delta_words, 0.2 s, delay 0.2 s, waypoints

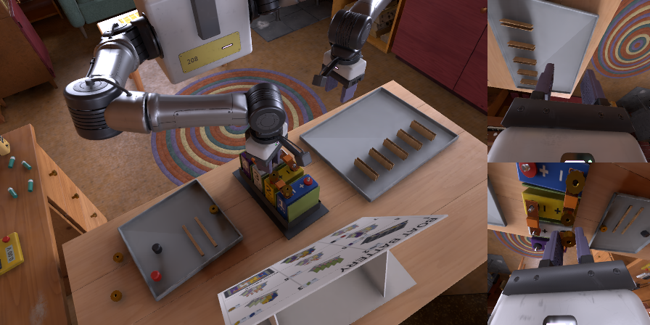R -2 613 470, 0 100 0, -56 0 -83, 24. L 198 591 678, 0 100 0, -56 0 83, 47. Base. Camera 799, -8 79 61, 100 10 0

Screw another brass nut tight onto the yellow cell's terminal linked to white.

R right 61 down 15 away 25 ccw 22 close 23 L right 0 tipaway 0 B499500500
